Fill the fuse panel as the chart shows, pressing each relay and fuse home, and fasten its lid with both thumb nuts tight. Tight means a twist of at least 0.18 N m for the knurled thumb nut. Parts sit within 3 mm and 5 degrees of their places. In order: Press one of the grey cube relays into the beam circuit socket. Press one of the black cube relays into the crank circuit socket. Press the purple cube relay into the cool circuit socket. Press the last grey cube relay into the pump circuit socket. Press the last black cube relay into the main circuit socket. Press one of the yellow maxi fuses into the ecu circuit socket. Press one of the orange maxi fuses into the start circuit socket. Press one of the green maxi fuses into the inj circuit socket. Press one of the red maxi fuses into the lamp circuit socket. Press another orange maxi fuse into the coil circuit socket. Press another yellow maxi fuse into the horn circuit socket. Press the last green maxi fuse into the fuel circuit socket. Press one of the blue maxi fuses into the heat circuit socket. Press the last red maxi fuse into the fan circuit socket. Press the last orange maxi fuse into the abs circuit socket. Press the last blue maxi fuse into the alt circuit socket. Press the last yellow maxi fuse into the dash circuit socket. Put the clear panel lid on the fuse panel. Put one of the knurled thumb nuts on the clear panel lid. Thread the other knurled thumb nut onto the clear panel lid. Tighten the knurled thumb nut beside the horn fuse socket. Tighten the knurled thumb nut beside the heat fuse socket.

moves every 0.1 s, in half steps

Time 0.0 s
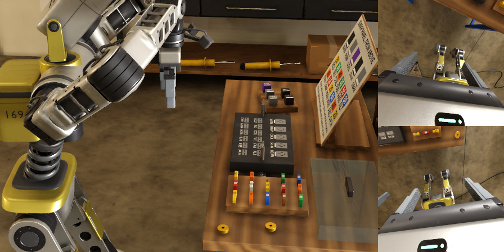C527 R488649584500600500500500400110e465606517 L481669657500600500501500400110e461625725

hold
B500500503
B500500511
B500500522
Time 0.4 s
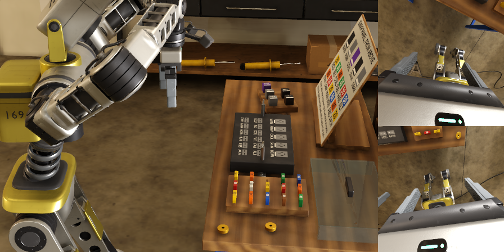C527 R489649585500600500503500400110e466606517 L480669658500600500503500400110e460625726

B500500533
L499500502 B500500542
R501500503 B500500551
L499500502 B500500560
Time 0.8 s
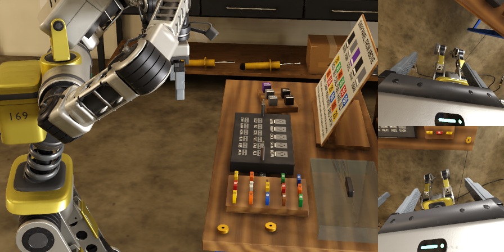C527 R491649595500600500514500401110e477606525 L475669666500600500514500401110e446625732

B500500567
B500500573
B500500577
B500500579
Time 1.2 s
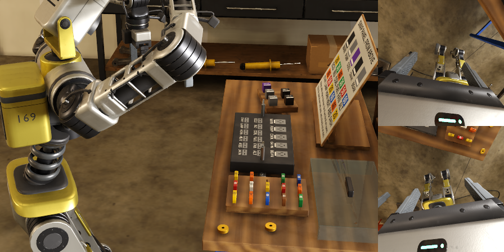C527 R493649616500600500537500407110e495606542 L460669681500600500538500407110e419626737

B500500580
B500500580
B500500578
B500500574
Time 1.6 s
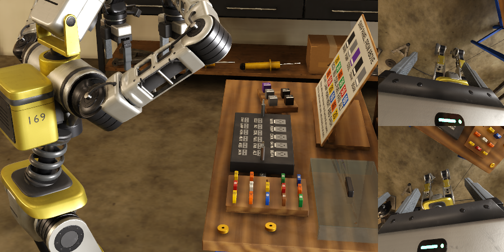C527 R490649636500600500558500419110e509606565 L442669691500600500558499419110e390626736

B500500569
B500500563
B500500556
B500500547
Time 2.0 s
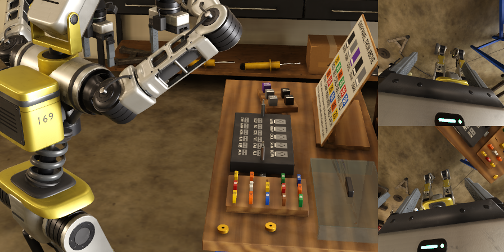C527 R485649650500600500572500430110e516606585 L427669696500600500572499431110e367626730

B500500537
R501500498 B500500527
B500500516
R501500498 L503500499 B501500506
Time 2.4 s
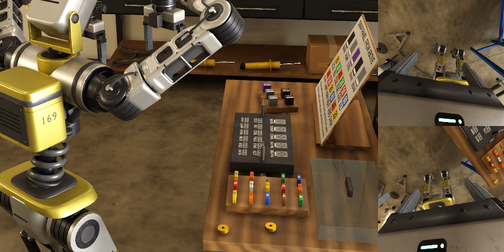C527 R482649656500600500577500436110e518606594 L422669697500600500577499436110e357626726

B508500500
B520500499
B534500500
B545500501
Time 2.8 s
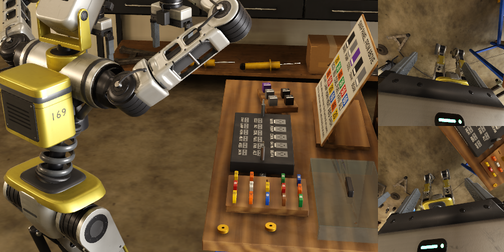C527 R487648661500600500576500436110e523606600 L427669703501600500577500436110e362625732

B554500501
B560500501
B564500501
B565500501
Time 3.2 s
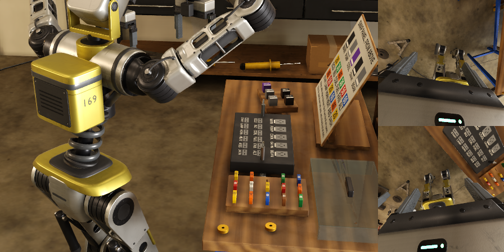C527 R505649683500600500577500436110e539606620 L445669725500600500577500436110e378625751

B563500501
B557500501
B550500501
B541500501
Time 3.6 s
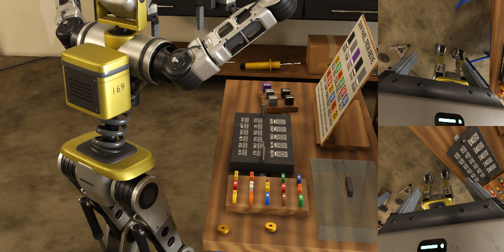C527 R521649702500600500577500436110e556606639 L460669744500600500577500436110e393625771

B530500500
B517500500
B506500499
B500500492
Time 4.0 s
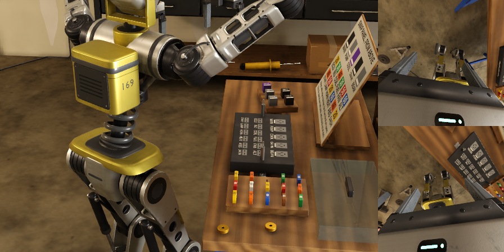C527 R525649707500600500577500436110e561606646 L464669749500600500577500436110e399625777

B499500482
B499500470
R503500499 B500500460
B501500450
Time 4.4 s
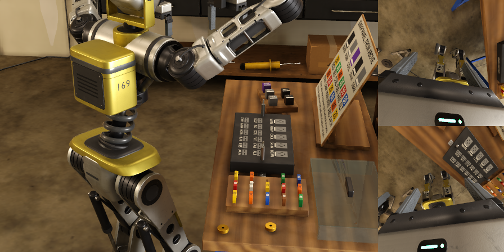C527 R528649700500600500571500430110e559606637 L471669747500600500572500430110e408625781

R501500498 B501500442
L503500499 B500500435
B500500429
R499500497 B500500425
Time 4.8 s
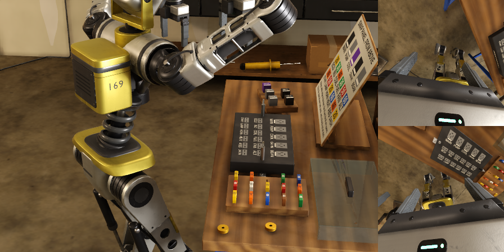C527 R533649685500600500557500418110e552607616 L486669741500600500557500418110e431625787

B500500422
B500500420
B500500420
B500500422
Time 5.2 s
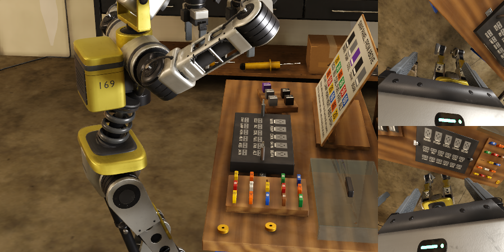C527 R536649665500600500536500407110e538607594 L504669731500600500536500407110e461625788

B500500425
B500500430
B500500436
B500500443
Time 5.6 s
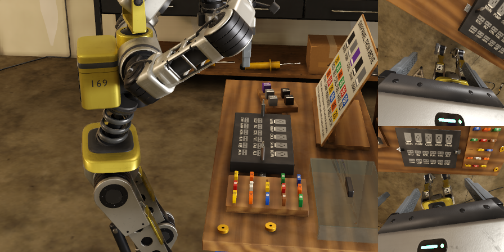C527 R534649646500600500515500401110e521607577 L517669718500600500516500401110e487625783

B500500452
R499500502 B500500462
R501500503 B500500472
L499500502 B500500483
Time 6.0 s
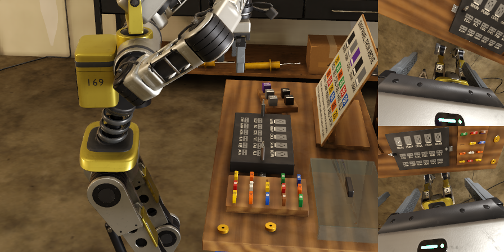C527 R531649636500600500503500400110e510607569 L523669709500600500503500400110e501625778

hold
hold
R500502500500500500460 L502502501500500500460 B500500500
R499508490500504500460 L511506505500496500460
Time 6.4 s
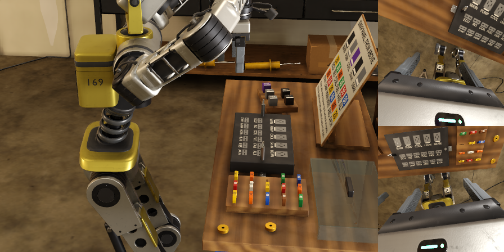C527 R531649636500600500502500400089e509607568 L523669709500600500503500400082e502625777

R498518477500508500460 L523512508500490500460
R498530463500524500460 L539522514500476500473
R498538453500542500462 L550528519500460500500
R497546443500556500500 L559534522500444500500
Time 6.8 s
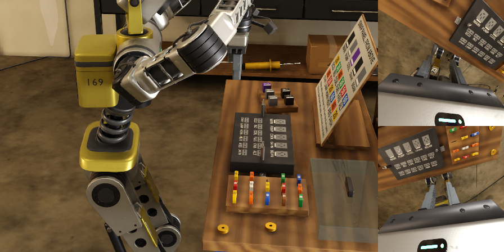C527 R531656627500600500479500402026e506611562 L532674712500600500525500403043e503628778

R499552437500564500500e461530446 L567536525500434500500
R496556433500568500500e458532448 L571540527501432498500
R496554433500568500500e456538450 L571540527501432498500
R496554433500568500500 L572538526501430498500e515508491
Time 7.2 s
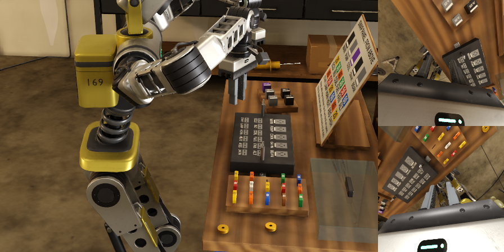C527 R530668613500600500435500424026e498618550 L547683718500600500569500428043e505632777

R496554433500570500500 L572538526500430500500e518506488
R496554433498570499500 L569540526500432500500e522510485
R496554433498568499500 L567544525501432498500e522512485
R496554433500568500500 L559552522501432498500
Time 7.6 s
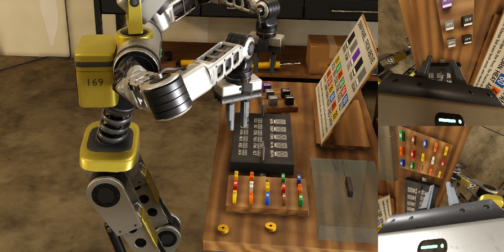C527 R529680599500600500406500466026e488629541 L562692724499600500596501472043e510634774

R495554435500568500500 L553560518501434498500
R496550440499560502500 L539568514499446497500
R498544448499548502500 L527572510499462497500
R498534460498532499500 L513560506500480500500
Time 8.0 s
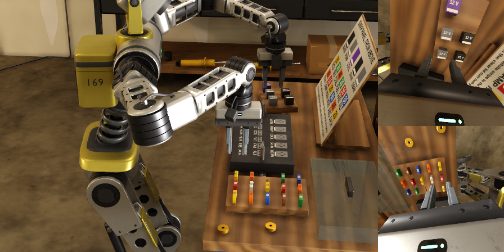C527 R528690586500600500400500507026e479642536 L569707727500600500600500507043e514639772

R497522472498516499500 L504540501
R498512484 L503520499
hold
hold
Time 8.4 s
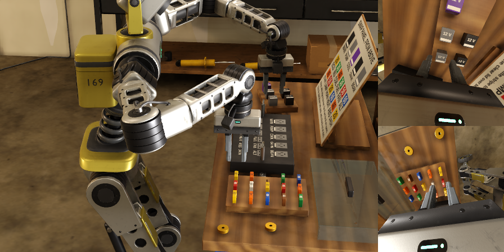C527 R528692584500600500401500511026e475645535 L570710727500600500600500508043e515641771

hold
L498508499
L499516502
L499528502500498500500
L500536500
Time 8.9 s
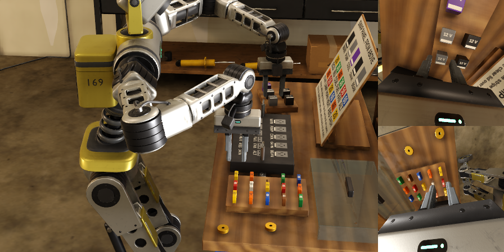C527 R528692584500600500401500511026e476645535 L570714727500600500600500508043e515643771

L500532500
L500522500
L500512500
L500508500
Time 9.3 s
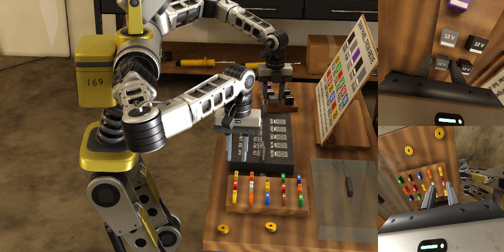C527 R528692584500600500401500511026e476645535 L570719727500600500600500509043e516645771

hold
hold
L500500500500500500460
L500500500500500500460
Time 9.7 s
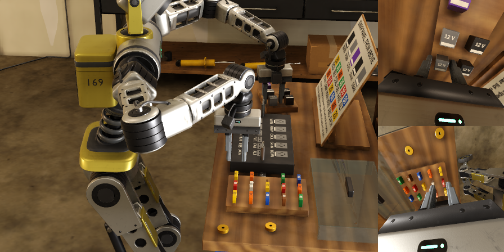C527 R528692584500600500401500511026e476645535 L570719727500600500600500509034e516645771

L500500500500500500466
hold
hold
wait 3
L500484500e496486502
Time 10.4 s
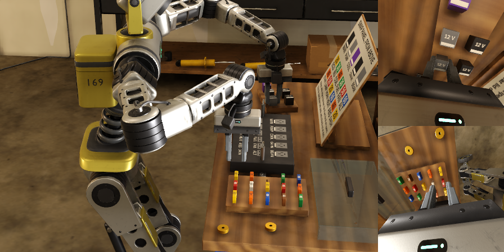C527 R528692584500600500401500511026e476645535 L570719727500600500600500509027e516645771

L501464498500502500500e497480501
L500432493500506500500e494470501
L498412482500514500500e498466496
L497418450500532500500e510464481
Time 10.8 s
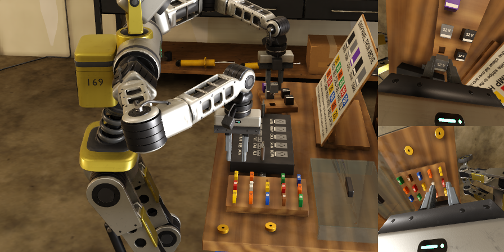C527 R528692584500600500401500511026e476645535 L570706725500600500600500504027e515639771

L495442420500550500500e529472459
L496468394500562500500e543484442
L494488379500566500500e549492429
L494500371500566500500e549494418
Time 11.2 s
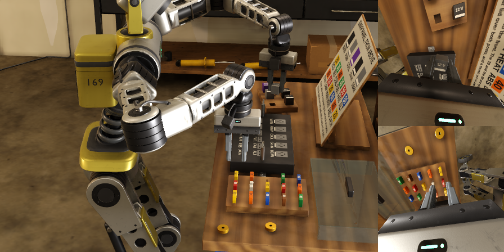C527 R528692584500600500401500511026e476645535 L569698701500600500590500456027e523635759

L494502371500568500500e548500409
L494500371500568500500
L494500371500568500500
L494500371497566501500
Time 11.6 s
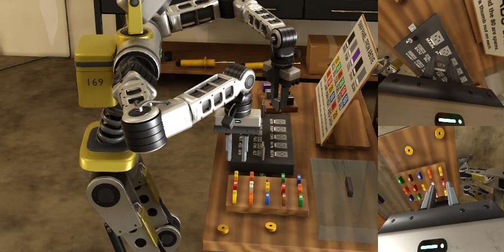C527 R528692584500600500401500511026e476645535 L567698673500600501557501418027e532636738

L494500371497566501500
L493500373498568499500
L493502376499566497500
L494508389498560499500
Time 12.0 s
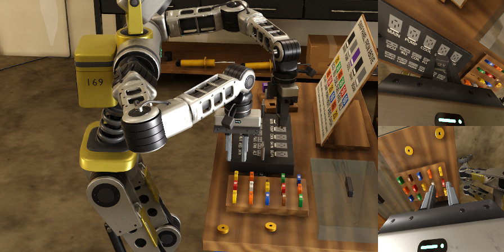C527 R528692584500600500401500511026e476645535 L566699646500600500512500401027e535639714

L496518408500550500500
L499534440500534500500
L501550465499518497500
L502550487498508499500
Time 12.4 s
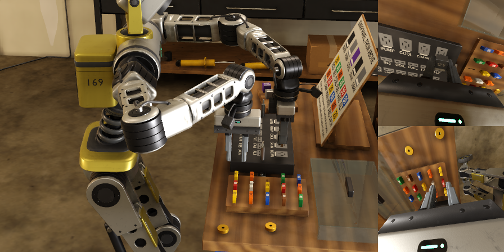C527 R528692584500600500401500511026e476645535 L565707634500600500490500401027e533645698

L502540497
L502522501
hold
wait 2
L499502502
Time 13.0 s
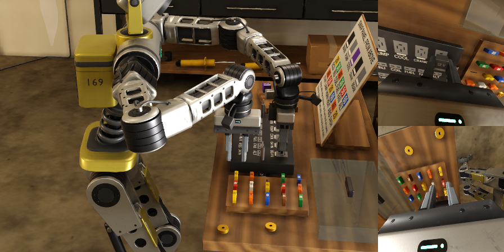C527 R528692584500600500401500511026e476645535 L565711634499600500489500401027e533648698

L501506503
L502510501500498500500
L500510500
L498510499
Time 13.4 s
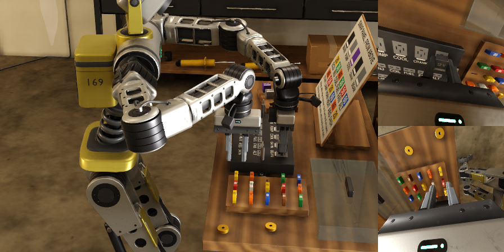C527 R528692584500600500401500511026e476645535 L565713634499600500490500401027e533649698

L500510500
L500512500
L498512499
L498514499
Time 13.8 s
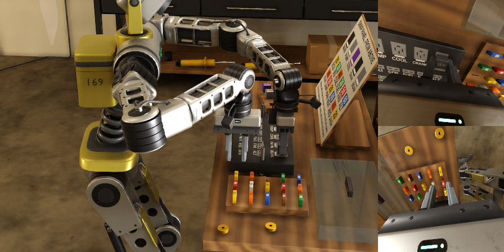C527 R528692584500600500401500511026e476645535 L566714634500600500490500400027e533650698

L498516499
L497518501
L497520501
L497520501
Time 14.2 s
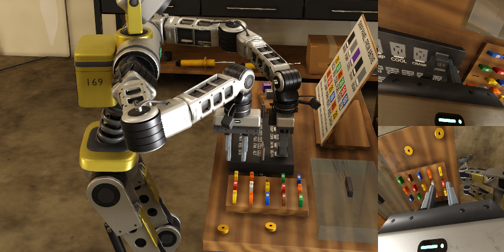C527 R528692584500600500401500511026e476645535 L566715634500600500490500400027e533650698

hold
hold
L498506499
L498502499500500500512
L497500501
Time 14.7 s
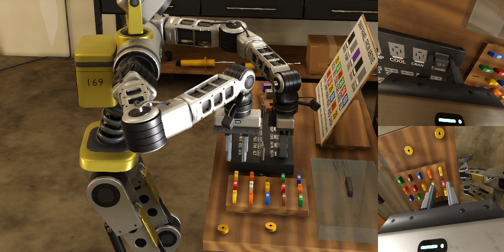C527 R528692584500600500401500511026e476645535 L565716634500600500490500400039e533650698

hold
L500498500
L501496498
L500482500
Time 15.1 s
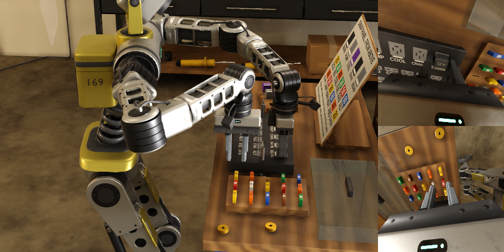C527 R528692584500600500401500511026e476645535 L565715634500600500490500400039e533650698

L501466503
L503454517500496500500
L507452533502488501504
L513468564500472500500
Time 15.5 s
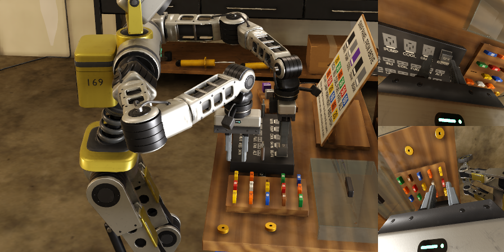C527 R528692584500600500401500511026e476645535 L566705639500600500496500400043e534645702

L517488590500454500500e513480585
L523500614500438500500e509480599
L526502625500428500500
L527500630499426502500
